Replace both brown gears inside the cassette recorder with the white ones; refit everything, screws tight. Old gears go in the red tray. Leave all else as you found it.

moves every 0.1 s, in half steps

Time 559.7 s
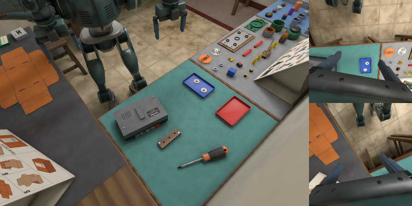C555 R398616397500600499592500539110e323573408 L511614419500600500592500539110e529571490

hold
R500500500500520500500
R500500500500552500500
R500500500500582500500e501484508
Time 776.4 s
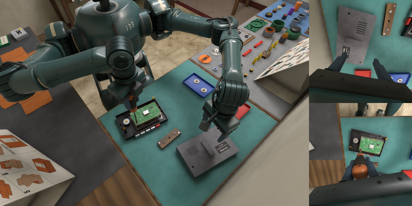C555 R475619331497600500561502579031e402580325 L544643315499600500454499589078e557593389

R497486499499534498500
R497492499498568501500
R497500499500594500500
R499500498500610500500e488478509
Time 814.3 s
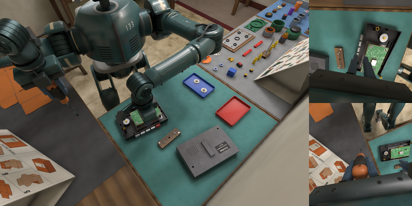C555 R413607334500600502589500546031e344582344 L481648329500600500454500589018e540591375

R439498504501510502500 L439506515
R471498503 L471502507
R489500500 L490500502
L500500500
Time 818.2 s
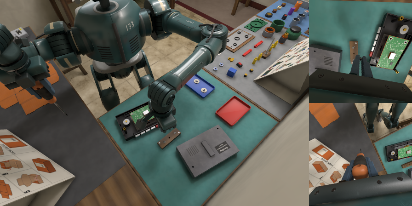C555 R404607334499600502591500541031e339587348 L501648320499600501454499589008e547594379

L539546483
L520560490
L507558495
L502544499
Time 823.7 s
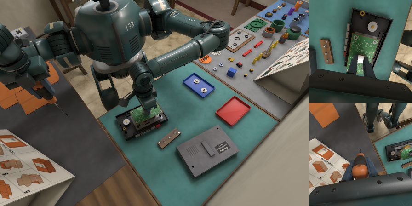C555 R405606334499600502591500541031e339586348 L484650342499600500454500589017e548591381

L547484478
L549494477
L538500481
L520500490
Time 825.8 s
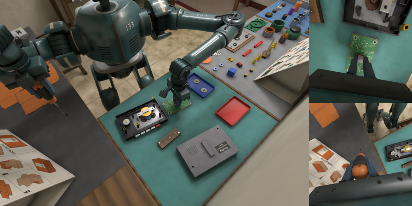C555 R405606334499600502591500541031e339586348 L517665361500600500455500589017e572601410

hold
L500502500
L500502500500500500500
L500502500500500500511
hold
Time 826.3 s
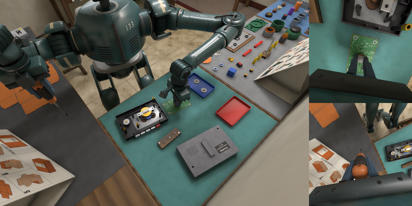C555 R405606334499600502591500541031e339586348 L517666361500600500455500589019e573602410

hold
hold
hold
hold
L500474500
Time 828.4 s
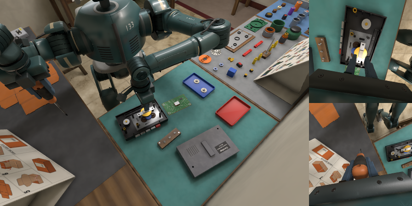C555 R405606334499600502591500541031e339586348 L482649347500600499454500589024e548590381

L500520500
L500540500
L498544501
L500532500499500498500
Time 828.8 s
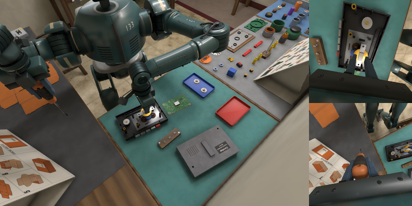C555 R405607334499600502591500541031e339586348 L482656347500600500454500589024e548593381

L500518500
hold
hold
L500500500500500500476
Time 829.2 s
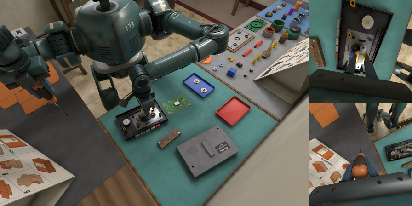C555 R405606334499600502591500541031e339586348 L482658347500600499454501589024e548594380

hold
hold
hold
hold
hold
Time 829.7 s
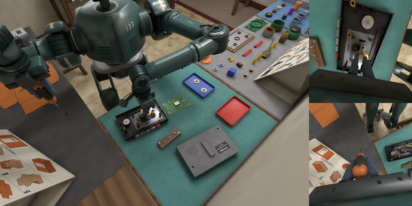C555 R405606334499600502591500541031e339586348 L482658347500600499454501589013e548594380

L500486500
L499470498
L498458490
L497458475
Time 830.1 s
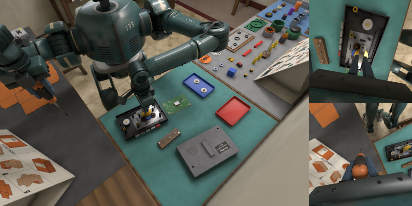C555 R405606334499600502591500541031e339586348 L481652345500600499454501589013e548592380

L493470447
L488486419
L486498401
L485502394
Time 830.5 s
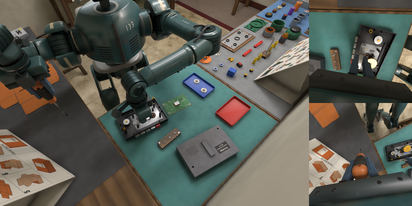C555 R405606334499600502591500541031e339586348 L479649328500600500454500589013e540592375

L486506396498502501500
L488514406
L491532433
L494552457
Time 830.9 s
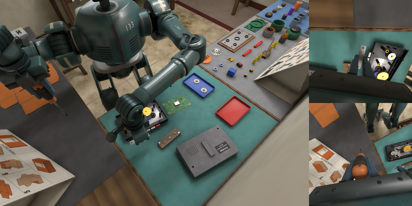C555 R405606334499600502591500541031e339586348 L477653311500600500455500589013e527595369

L498566479
L500568494
L500554500
L500536500
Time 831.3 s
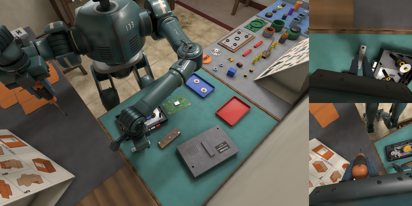C555 R405606334499600502591500541031e339586348 L477665310500600499455501589013e525602367

L500516500
hold
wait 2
L500502500500500500511
hold
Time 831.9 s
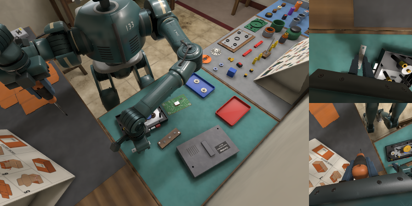C555 R405607334499600502591500541031e339586348 L477666310500600499455501589015e525603367

hold
hold
hold
hold
L500474500
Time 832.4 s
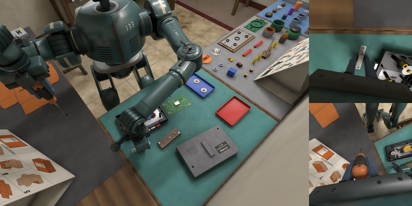C555 R405606334499600502591500541031e339586348 L477667310500600499455501589024e525603367

L501446502
L500428504
L502428510500500500534
L506446532
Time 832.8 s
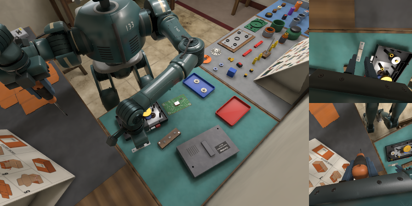C555 R405606334499600502591500541031e339586348 L477654311500600499455501589028e526597368

L509470557
L511486586
L514496604e567480536
L516500614502498499500
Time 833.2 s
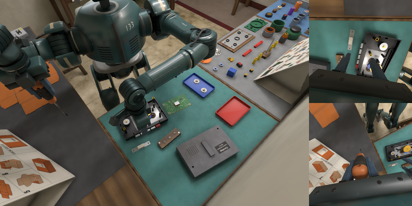C555 R405607334499600502591500541031e339586348 L479649327500600498455502589058e538592374

L516500609
L513500589
L508500561
L504502533
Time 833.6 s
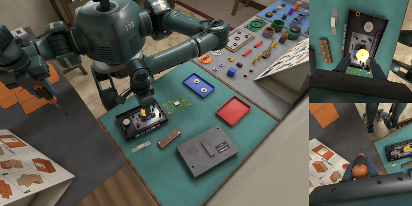C555 R405606334499600502591500541031e339586348 L482649345500600499454501589058e547590381

hold
hold
hold
L500516500
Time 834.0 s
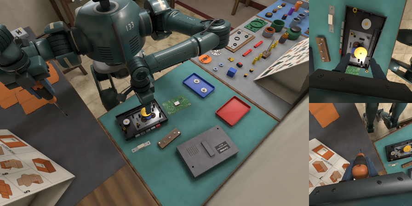C555 R405606334499600502591500541031e339586348 L482650347500600499454501589058e548590381

L500530500
L500542500
L499542498
L500536500
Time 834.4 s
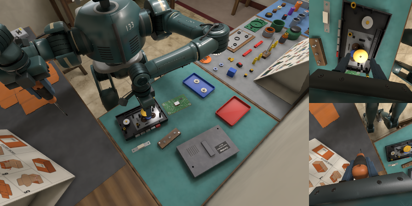C555 R405606334499600502591500541031e339586348 L482657347500600500454501589058e548594380

L500526500
L500514500
hold
hold
L500500500500500500460
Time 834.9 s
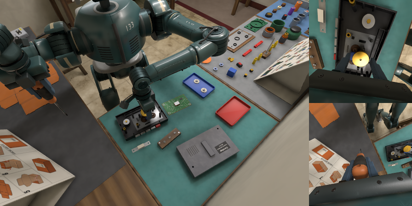C555 R405606334499600502591500541031e339586348 L482661347500600499454501589058e548596380

L500500500500500500460
L500500500500500500460
L500500500500500500460
L500500500500500500490
L500500500500500500490
L500500500500500500490
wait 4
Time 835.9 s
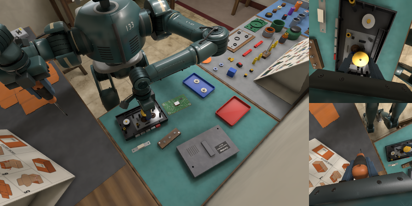C555 R405606334499600502591500541031e339586348 L482661347500600499454501589047e548596380

L500488500
L500474500
L500452500
L501440502
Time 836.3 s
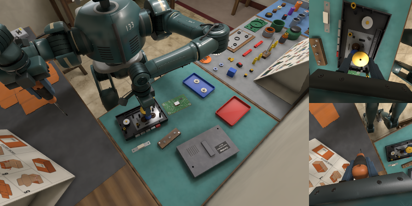C555 R405606334499600502591500541031e339586348 L482654347500600499454501589047e548594380

L506442510
L514454525
L528474551e535480536
L539488573e551488549
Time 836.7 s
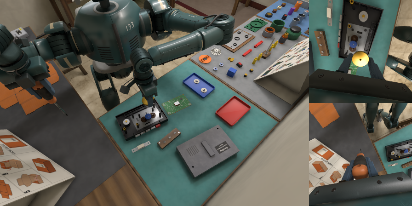C555 R405607334499600502591500541031e339586348 L486646354500600499454501589047e552588385

L547498589e560496561
L550500590e560500567
L545506583e552504564
L538516571e543508556
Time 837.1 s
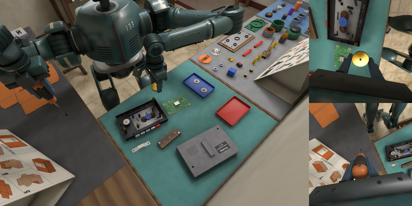C555 R405606334499600502591500541031e339586348 L495646372500600499454501589047e563588398

L526536550502502499500
L515556528
L507564512
L501562504
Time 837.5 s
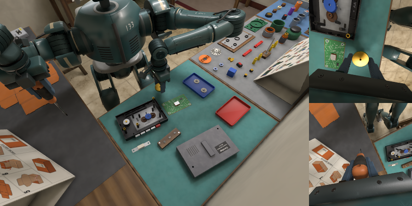C555 R405606334499600502591500541031e339586348 L498658378500600500455500589047e568594403

L500548500
L498532501
L500514500
L500504500
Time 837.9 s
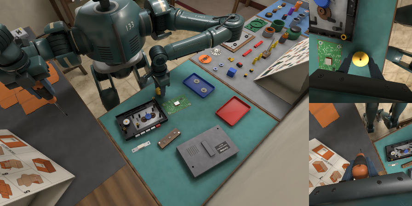C555 R405606334499600502591500541031e339586348 L498663378500600500455500589047e568598401

hold
hold
L500502500498500501511
hold
hold
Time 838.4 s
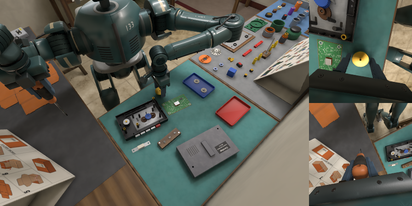C555 R405607334499600502591500541031e339586348 L498664378500600499455501589058e568598402

hold
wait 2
L500476500
L499452498502500499474
L498438494
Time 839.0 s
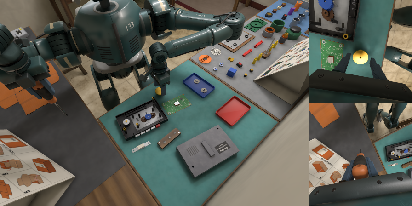C555 R405606334499600502591500541031e339586348 L498659378500600499455501589054e568596402

L495440487500502500500
L488456464500508500500e483472483
L478478438500516500500e472486461
L472494415500522500500e460496445
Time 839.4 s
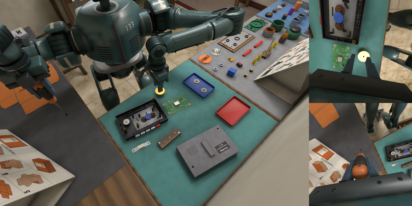C555 R405606334499600502591500541031e339586348 L495649370500600499460501592032e564591399

L467500401500524500500
L465500398500524500500
L465500404500524500500
L472502421500520500500
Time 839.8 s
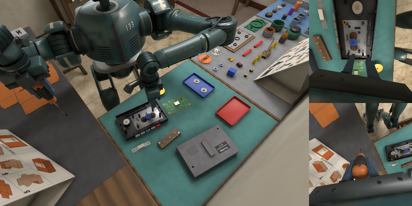C555 R405607334499600502591500541031e339586348 L488649350500600500476500597032e554592386

L481502445498512501500
L491500471498506501500
hold
L499500498
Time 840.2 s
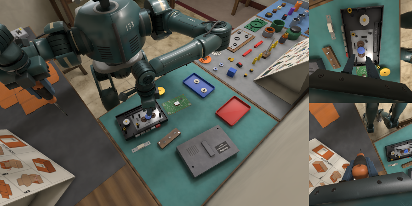C555 R405606334499600502591500541031e339586348 L486649342500600500482500598032e550592382

hold
L500504500
L500518500
L500534500
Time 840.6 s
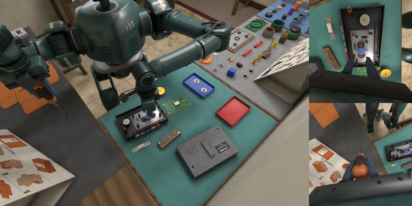C555 R405606334499600502591500541031e339586348 L486652342500600500482500598032e550593382

L498550501
L498554501
L500544500
L500528500
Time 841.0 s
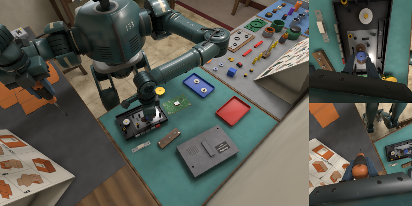C555 R405606334499600502591500541031e339586348 L486662342500600500482500598032e550598381

L500514500
hold
hold
L500500500500500500468
hold
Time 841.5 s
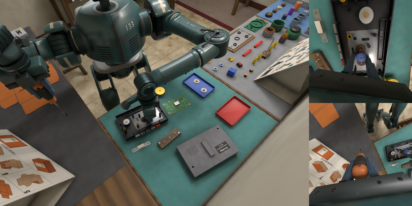C555 R405606334499600502591500541031e339586348 L486663342500600500482500598029e550599381

hold
hold
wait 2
L500488500
L500474500
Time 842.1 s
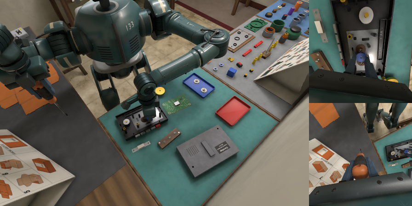C555 R405607334499600502591500541031e339586348 L486662342500600500482500598025e550599381

L500454500
L504440500
L515444501
L531456497e516474520
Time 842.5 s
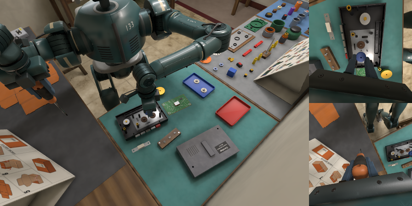C555 R405606334499600502591500541031e339586348 L487651342500600499482501598025e550594382

L560476494
L587490492
L602500493
L606502492
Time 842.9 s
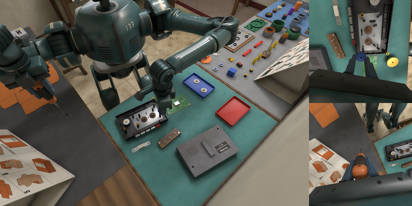C555 R405606334499600502591500541031e339586348 L503648341499600499482500598025e559593391

L598506493
L583514494
L559534497
L533554498
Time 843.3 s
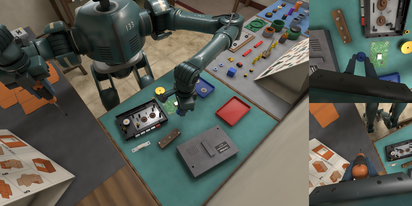C555 R405606334499600502591500541031e339586348 L520652340500600500482500598025e566597400

L515566499
L504564499e502520499
L500550500
L497530499
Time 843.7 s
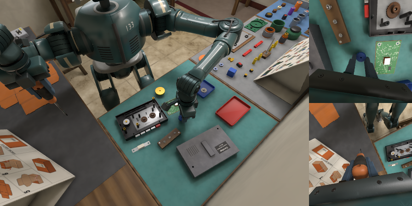C555 R405607334499600502591500541031e339586348 L522664340500600500482500598025e567601400

L500514500
L500506500
hold
hold
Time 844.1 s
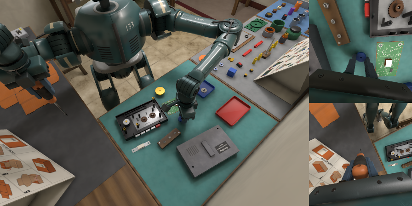C555 R405606334499600502591500541031e339586348 L522666340500600499482501598025e567602400

L500504500500500500510
L500504500500500500507
hold
hold
hold
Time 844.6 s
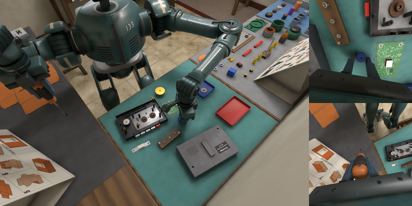C555 R405606334499600502591500541031e339586348 L522666340500600499482501598032e567602400

hold
L500478500
L500454500
L498434501
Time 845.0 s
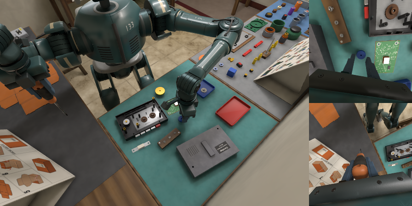C555 R405606334499600502591500541031e339586348 L522660340500600499482501598032e567600400

L494430500500502500486
L478444500
L457464499500502500500
L428484502502504499500
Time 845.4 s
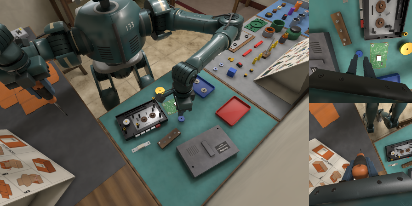C555 R405606334499600502591500541031e339586348 L516650340500600499484501599018e565595398

L408494501500506500500
L395500500500506500500
L393502500500506500500e444488442
L393500500500506500500
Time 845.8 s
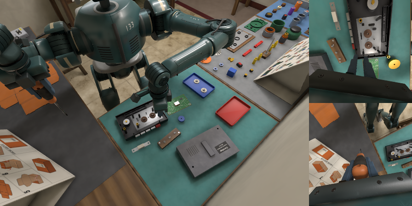C555 R405606334499600502591500541031e339586348 L494650340500600499488501599018e555594387

L402500501500506500500
L423500501
L447500501501502502500
L472500500
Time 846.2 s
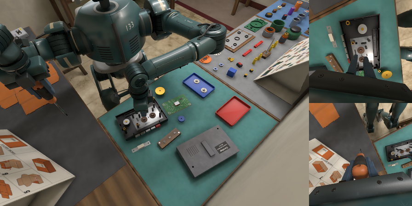C555 R405606334499600502591500541031e339586348 L480649340500600500490500600018e545592378

hold
hold
hold
L500518500
L501536497
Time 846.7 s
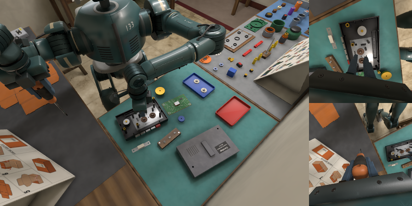C555 R405606334499600502591500541031e339586348 L479651340500600500490500600018e544593378

L501550497
L500552500
L499546503
L500530500
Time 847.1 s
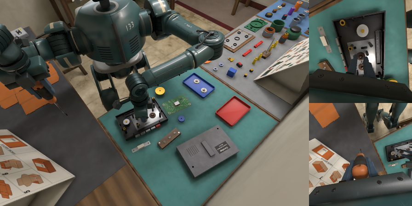C555 R405606334499600502591500541031e339586348 L479661340500600500490500600018e544598377

L500516500
hold
L500500500
L500500500500500500482
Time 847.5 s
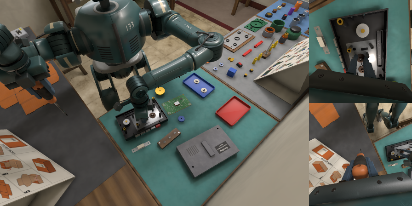C555 R405606334499600502591500541031e339586348 L479663340500600500491500600018e544599377

hold
hold
hold
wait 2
L500486500
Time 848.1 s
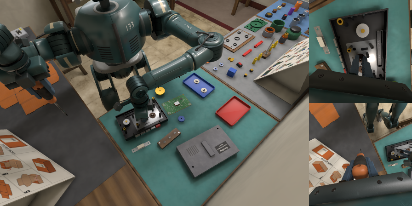C555 R405606334499600502591500541031e339586348 L479663340500600500490500600010e544599377

L500470500
L502448499
L506436500
L522444502
